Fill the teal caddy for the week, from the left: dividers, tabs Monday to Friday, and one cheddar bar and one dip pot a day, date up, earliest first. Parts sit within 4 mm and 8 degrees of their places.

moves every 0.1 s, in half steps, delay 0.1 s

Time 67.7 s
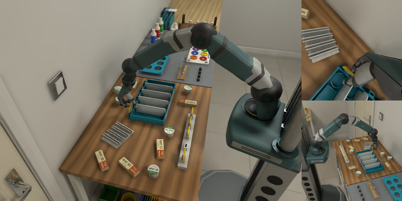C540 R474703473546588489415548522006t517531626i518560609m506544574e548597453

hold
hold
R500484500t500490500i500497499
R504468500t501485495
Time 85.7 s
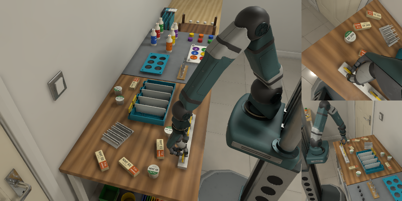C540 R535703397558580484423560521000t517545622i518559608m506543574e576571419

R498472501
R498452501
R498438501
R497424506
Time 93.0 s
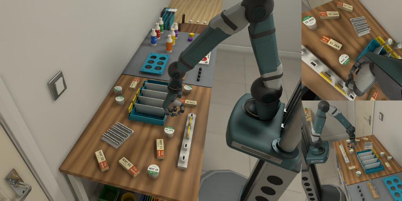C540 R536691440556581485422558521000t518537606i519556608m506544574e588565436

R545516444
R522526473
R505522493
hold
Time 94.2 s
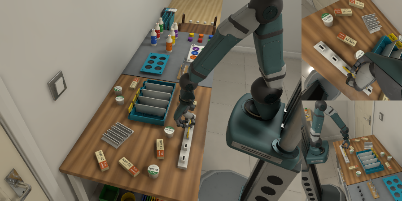C540 R544695430558580484423560521000t518542615i519557608m506544574e589564434

Rt499498504
Rt499498503
Rt499497503
hold
Rt500498502
hold
Rt500499501
R500502500t500499501
R497510499
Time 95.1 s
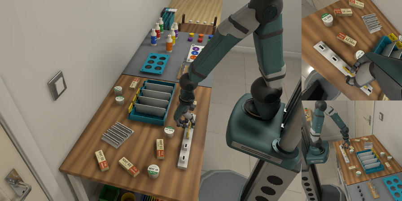C540 R544695430558580484423560521000t517537623i519557608m506544574e589564434

R497520499t500499500
R497528499
R498530501
R500526500500500500500
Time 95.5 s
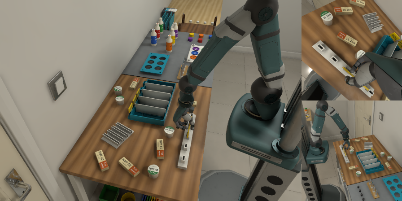C540 R543700429558580484423560521000t517536623i519557608m506544574e583566434

R502522499
R502512499
hold
hold
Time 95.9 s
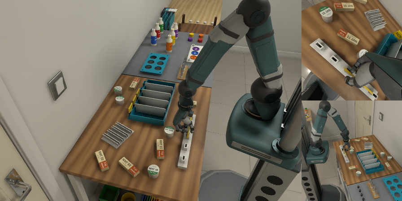C540 R543703429558580484423560521000t517536623i519557608m506544574e581568434

Rt500484501
Rt499496501
Rt501516497
Rt501520497
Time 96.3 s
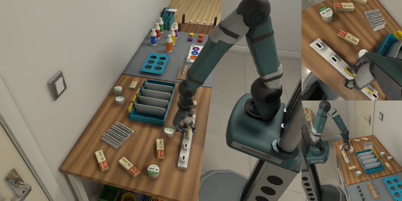C540 R543703429558580484423560521002t516533624i519557608m506544574e581567434

Rt502515497
Rt501508497
Rt502510496
Rt503511496
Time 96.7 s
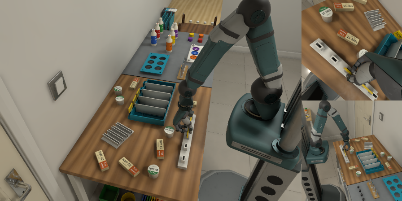C540 R543703429558580484423560521000t517544622i519559608m506544574e581567434

Rt503512495
hold
Rt502510496
hold
R500500500
R500488500
R498472501
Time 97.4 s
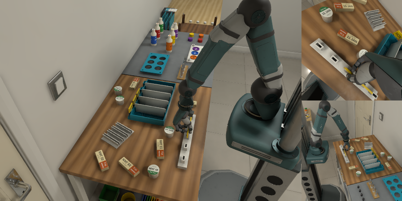C540 R543702429558580484423560521000t517546622i518560608m506544574e582567434

R498454501
R499438503
R497424506
R490420515
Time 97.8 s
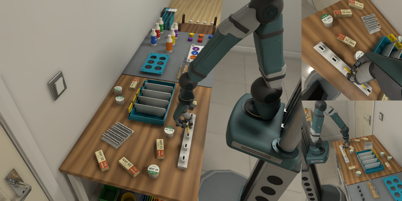C540 R543690430558580484423560521000t517546622i518560608m506544574e593563434

R470442543
R453472574
R440492592
R438498596
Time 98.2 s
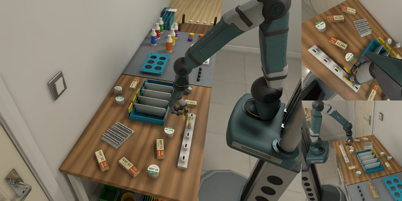C540 R535682443558580484423560521000t517546622i518560608m506544574e592563437

R438500596
R438502598
R438502598
R438502596
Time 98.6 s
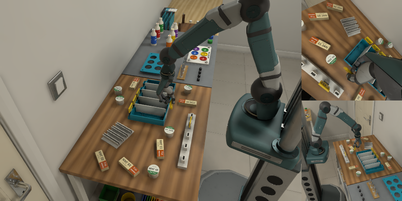C540 R522682463558580484423560521000t517546622i518560608m506544574e581568445

R439502595
R439502595
R438500596
R438500596
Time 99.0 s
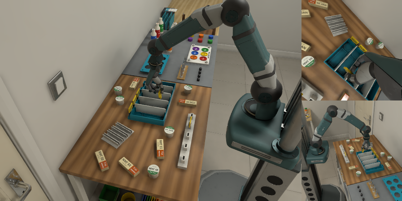C540 R509682482558580484423560521000t517546622i518560608m506544574e570577455

R439502595
R439502595
R439500595
R441502594
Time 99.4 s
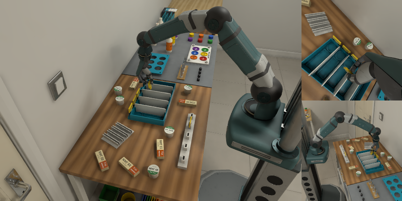C540 R496682502558580484423560521000t517546622i518560608m506544574e560590466

R445512588
R451524575
R469532548
R486534521
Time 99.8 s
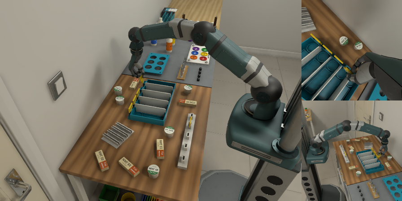C540 R487687517558580484423561521000t517546622i518560608m506544574e552607475

R497520504
hold
R500500500
hold
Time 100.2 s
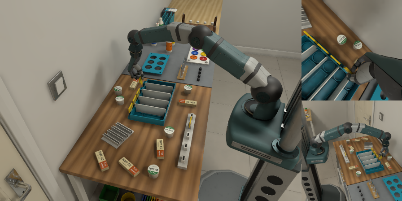C540 R487689518558580484423560521000t517546622i518560608m506544574e551609476

R500502500
R501512497502502504500
R501524497504500507500
R501532497507500510500
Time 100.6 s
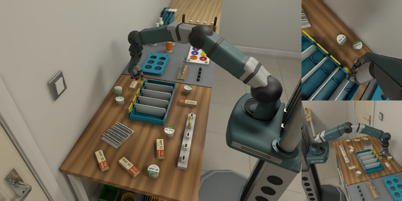C540 R487692518556581485422558522000t517546622i518560608m506544574e552607475

R502534499507500510500
R502528499504500507500
R502522499502500504500
R500520500
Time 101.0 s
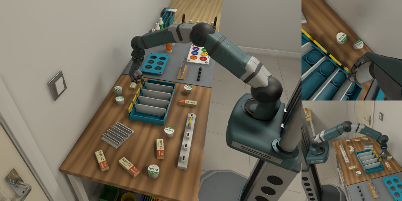C540 R487698518552584488419554524000t517546622i518560608m506544574e552606475

R500522500
R500522500
R500520500
R500512500
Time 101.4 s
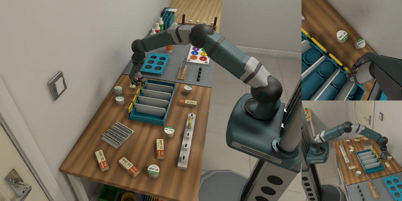C540 R487702518552584488419553524000t517546622i518560608m506544574e552608475

hold
hold
Rt507490504i500499500
Rt507473505
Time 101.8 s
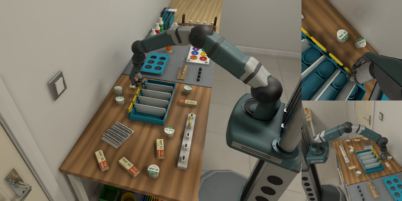C540 R487703518552585488419553524000t519545623i518560608m506544574e551608475

Rt508471505
Rt500487502i500501500
R500500500t494506499
Rt492512498
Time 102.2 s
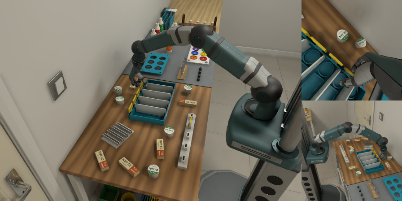C540 R487703518552585488419553524013t522524627i519560608m506544574e551608475

Rt494511498
Rt497508498
hold
hold
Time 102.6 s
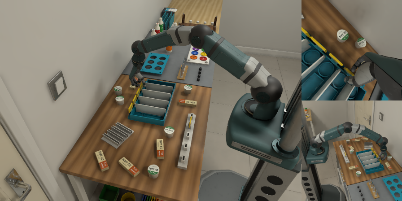C540 R487703517552585488419553524001t516536625i519560608m506544574e551608475

R500484500t500488498i500497500
R503468496t501484492
R522458473t500482483
R547462444499498498500
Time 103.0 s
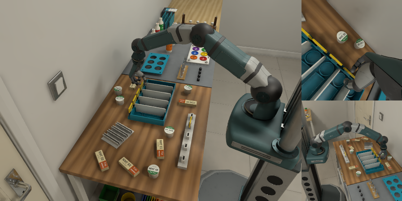C540 R488698516552585488419553524013t518523616i519558608m506544574e553603473

R566466423t499497490
R572472414498500496500t500506496
R575480411t501512499
R575486411497500495500t501512500
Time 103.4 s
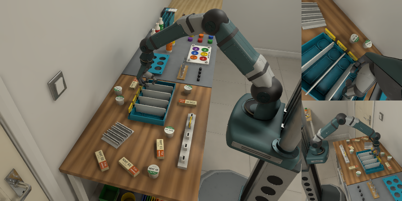C540 R502692499553584487419554523011t517524607i519557608m506544574e563585464

R575492411t501512500
R575496411497500495500t500501499i500498499
R577500410t500502497i501493496m500500497
R577500410498500496500t500502500i500501500m500500499
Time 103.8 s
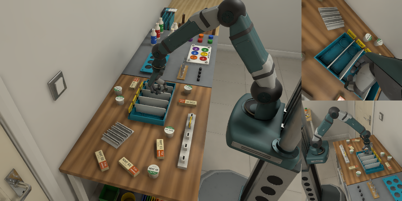C540 R518691480555583486420556522002t517532606i519555607m506544574e574574454

R575500411498498496500i499502501m500500501
R575500411497500495500t500503501i499503502
R575500411t501502498i501497499m500500499
R575500411498500496500t500502500i500501500m499500500
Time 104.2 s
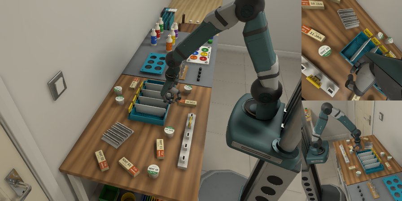C540 R534691462556581485421558521000t518536606i519556607m506544574e584567445

R573500412498498496500m500500501
R568504419i499502501m500500501
R545516444498500496500
R523526474
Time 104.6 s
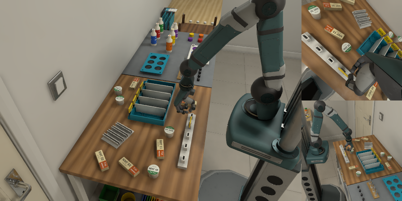C540 R548692446558580486422559520000t518537607i518557608m506544575e593563438

R503522494
hold
R500500500
hold
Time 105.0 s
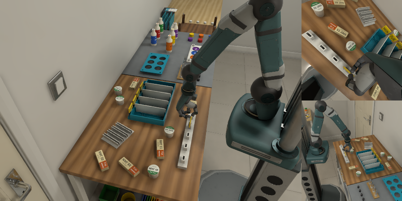C540 R548695445558580485423560520000t518537607i518557608m506544574e591564439

hold
Rt501498507
Rt501506507
Rt500506506
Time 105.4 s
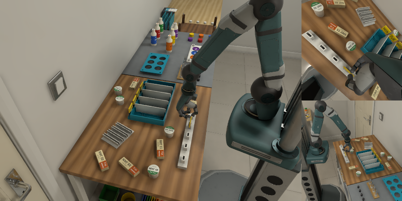C540 R548695445558580485423560520000t518537612i518557608m506544574e591564439

Rt499506506
Rt499501505
Rt499499505
Rt499498504
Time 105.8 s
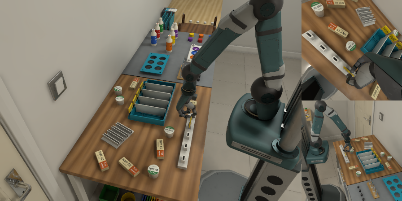C540 R548695445558580485423560520000t517541619i518557608m506544574e591564439

Rt499498503
Rt500497502
hold
Rt500498501
